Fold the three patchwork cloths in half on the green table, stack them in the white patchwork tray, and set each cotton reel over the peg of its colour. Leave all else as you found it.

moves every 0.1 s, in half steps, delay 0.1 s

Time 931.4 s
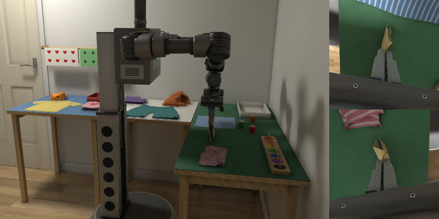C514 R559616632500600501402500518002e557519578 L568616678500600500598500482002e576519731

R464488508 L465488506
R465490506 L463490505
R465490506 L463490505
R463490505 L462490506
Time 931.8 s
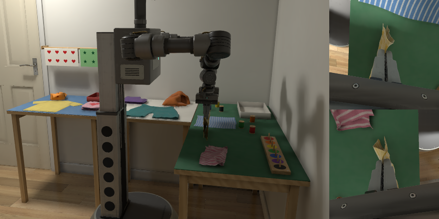C514 R553614633500600501402500518002e557518579 L561614679500600500598500482002e576518732

R469492505 L469492505
R478494504 L478494504
R487498502
hold
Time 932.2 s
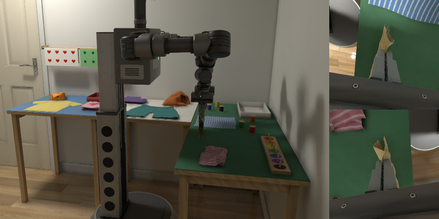C514 R548613634500600501402500518002e557517580 L556613680500600500598500482002e575518731

L500500500
hold
hold
hold
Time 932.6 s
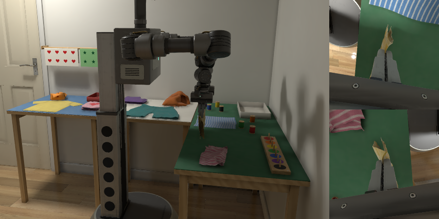C514 R548613634500600501402500518002e557517580 L556613680500600500598500482002e575518731

hold
hold
hold
hold
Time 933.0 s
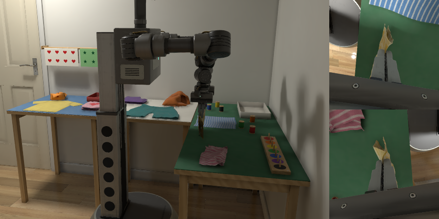C514 R548613634500600501402500518002e557517580 L556613680500600500598500482002e575518731

hold
hold
hold
hold
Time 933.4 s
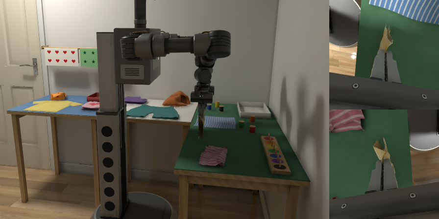C514 R548613634500600501402500518002e557517580 L556613680500600500598500482002e575518731

hold
hold
hold
hold
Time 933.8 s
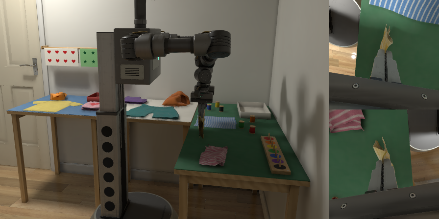C514 R548613634500600501402500518002e557517580 L556613680500600500598500482002e575518731

hold
hold
R500500500 L500502500
R501506501 L500508500
R503514500 L500516500
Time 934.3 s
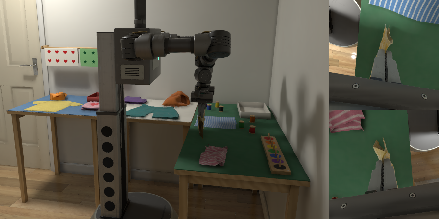C514 R548613634500600501402500518002e557517580 L556613680500600500598500482002e575518731

R506524500 L501524499
R507528498499500499500 L504530498
R513530498 L511532497501500499500e501518490
R518528498 L518530495
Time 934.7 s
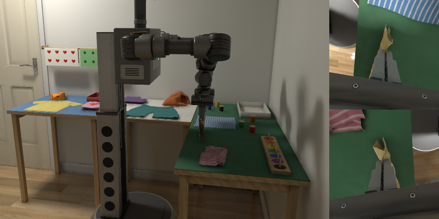C514 R549618634500600500402500518002e557521580 L557618680499600500598500482002e576521731

R524526497 L524526494
R528522496 L527522494
R528522496e500510500 L528522496
R528522496 L530522497
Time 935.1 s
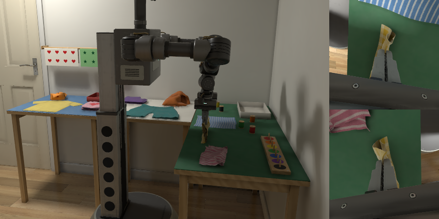C514 R554623633500600500402500518002e557525580 L562623678500600500598500482002e576525730

R528522496 L528522496
R528522496 L527522497
R527524494 L525524496
R525524496 L525524496
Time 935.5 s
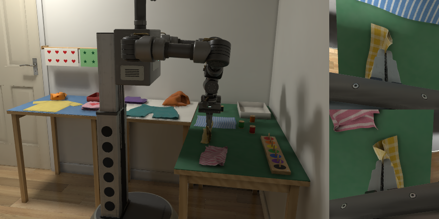C514 R560627632500600500402500518002e557528580 L567628678500600500598500482002e576528730

R525524496 L525524496
R525524496 L525526496
R525526496 L525526496
R525526496 L525526496
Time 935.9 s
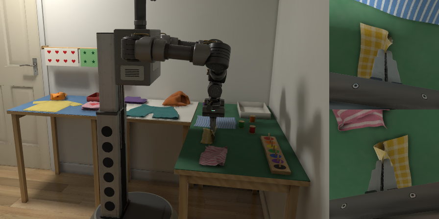C514 R565632631500600500402500518002e557531580 L572633677500600500598500482002e575532728

R525526496 L525524496
R525524496 L525524496
R525524496 L527524494
R527522494 L527522494
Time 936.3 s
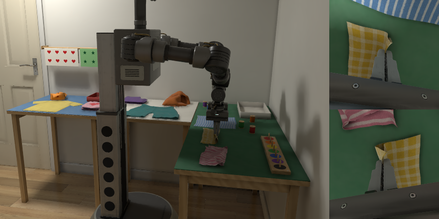C514 R569637630500600500402500518002e557534581 L577637676500600500598500482002e575535727

R529522494 L528522496
R531520495 L528520496
R530518497e502506513 L531520495e498506482
R528516496 L529518494
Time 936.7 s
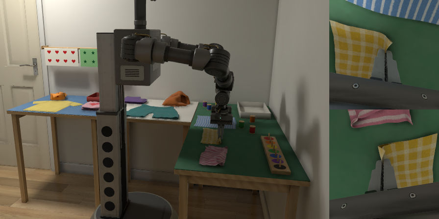C514 R574641629500600500402500518002e557537582 L582641675500600500598500482002e575537725

R524514494 L525512496
R517510496 L517508496
R510504498 L510504498
hold
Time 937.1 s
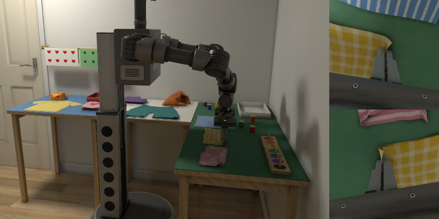C514 R579643628500600500402500518002e557538584 L587643674500600500598500482002e574538722

R500500500
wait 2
R506500500500500500510 L506500500500500500510
R511500499500500500531 L513500498500500500531
R518500498 L520500496
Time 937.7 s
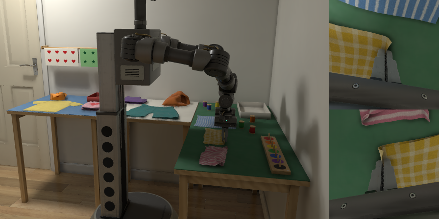C514 R579643628500600500402500518002e557538584 L587643674500600500598500482014e574539722

R522500496501500501536 L522498496499500501521
R525498496 L525496496
R525494496500500500510 L525492496
R521486497 L522486496
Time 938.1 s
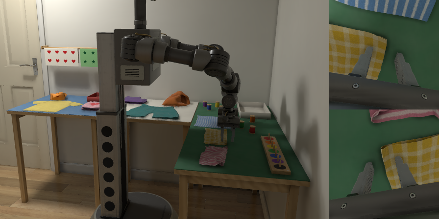C514 R584643628500600500402500518044e557538585 L592643673499600500598501482042e574538720

R515480498 L515480498500500500504
R510476498 L510476498
R504474498500500500503 L504474498
R500472500 L503472500
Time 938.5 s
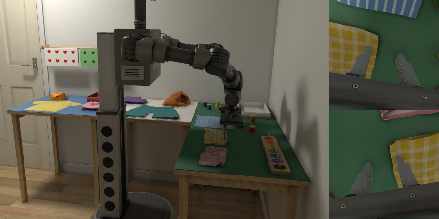C514 R586640627500600500402500518047e558535585 L595639673499600500598501482046e574536720

R499472501 L500472500500500500503
R500472503 L503472503
R499474504500500500503 L503472505
R498476509500502500500 L506474508500502500500
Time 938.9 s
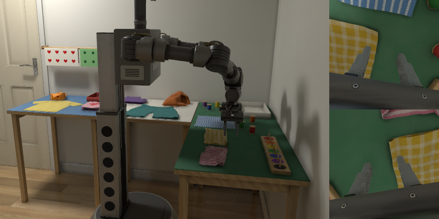C514 R587634627500600500402500518050e558532584 L595634673500600500598500482049e575532721

R497478513500504500500 L508478509500506500500
R495480517500510500500 L511480512500512500500
R494484519500514500500 L512484516500516500503
R491488522500516500500e504488517 L514486518500516500500
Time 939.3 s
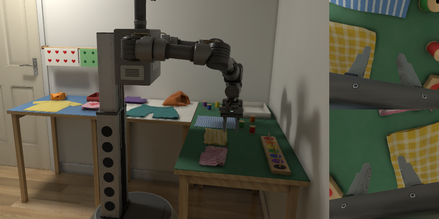C514 R586630630500600500402500522050e558530585 L597630675500600500597500477049e575529723

R492490525500514500503e504490520 L512490516500514500500
R492490527500514500500e502496518 L514490515500514500500
R493490526500514500500 L514490518500514500500
R494488524500514500500 L515490516500514500500
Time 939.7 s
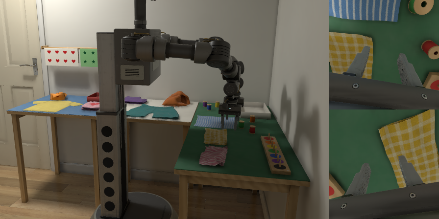C514 R585628634500600500405500530053e558528588 L599628678499600500595500469052e576527725

R493488523500514500500 L512490516500514500500
R492490525500514500500 L514490515500512500500
R492490525500514500500 L514490515500512500503
R492490525500514500500 L515490516500512500500
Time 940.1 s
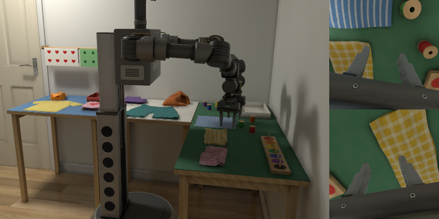C514 R583626639500600500408500539053e559528591 L602626681499600500592500460052e576525726

R493490526500512500500 L512490516500514500500
R493490526500512500500 L514490518501514499500
R492490525500514500503 L512490516500514500500
R493490523500514500500 L512490516500512500500e500484506
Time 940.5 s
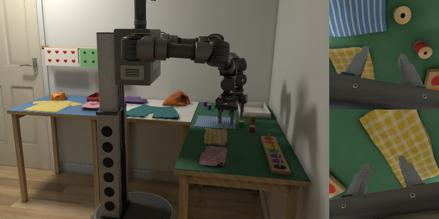C514 R582624644500600500412500548053e559528595 L605624684500600500587500451055e576523728

R492490525500514500500 L512490516500512500500
R494492522500510500500 L511492512500510500500
R495494514500508500500 L508494509500508500500
hold
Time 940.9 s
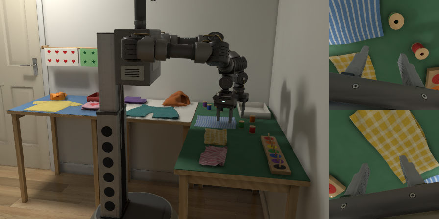C514 R581622648500600500417500555056e559528597 L607623687499600500583500445055e576520729

R499498501
hold
hold
B500500504
B500500515
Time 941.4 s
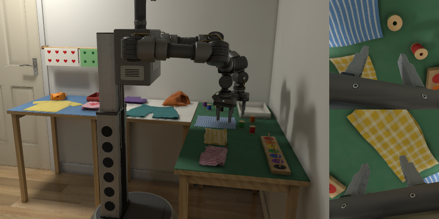C514 R580622649500600500417500556056e559528598 L607622687500600500583500444055e576520729

B500500532
R500500506 L499500504 B500500548
L499500507 B500500560
B500500569
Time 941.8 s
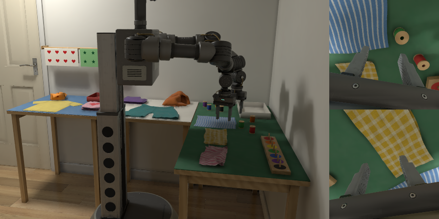C514 R582622661500600500412500547056e567528612 L604622702499600500588501453055e567520744

B500500572
L499498501 B500500570
L499498499 B500500565
B500500554
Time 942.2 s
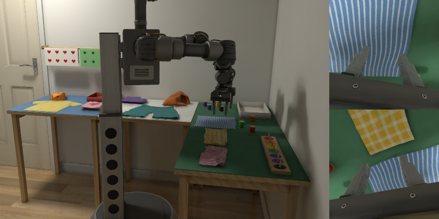C514 R580622688500600500404500528056e576528635 L594622733500600500596500472055e548520765

L500500497 B500500541
B500500526
R501500496 L501500496
L502500494
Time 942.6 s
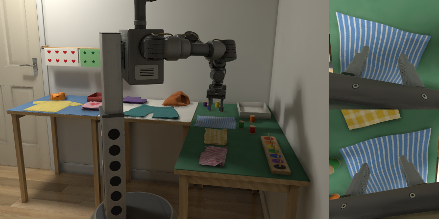C514 R577622701500600500402500518056e578528645 L586622747500600499598500482055e540520773

R501500496
hold
hold
R499510501 L499510501
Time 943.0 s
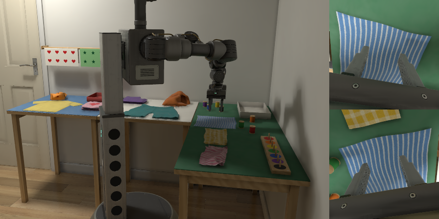C514 R577622700500600500402500518056e578528645 L586622746500600500598500482055e540520772

R500520500 L500520500
R500534497 L500534500
R501542499500502500500 L501540501500502500500
R501546499 L501546501
